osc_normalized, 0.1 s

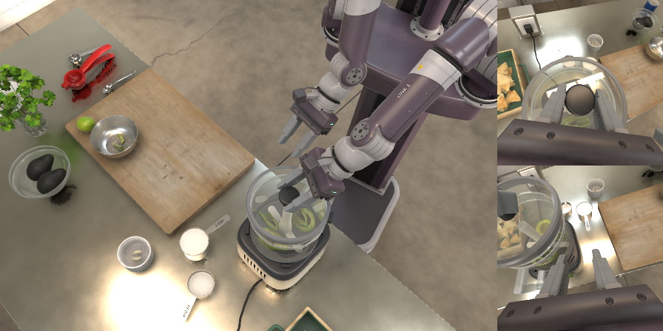R 451 -140 292, 63 -22 -75, -34 -94 -1, 39. L 589 -72 335, 49 -46 -74, -69 -72 0, 45. Base. Camera 973 71 1189, -41 -26 -87, -52 85 -1

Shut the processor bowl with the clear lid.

[0.000, 0.000, 0.000, 0.000, 0.000, 0.000, 0.17, 0.001, -0.001, -0.015, 0.000, 0.000, 0.000, 0.26, 0.000, 0.000, 0.000]
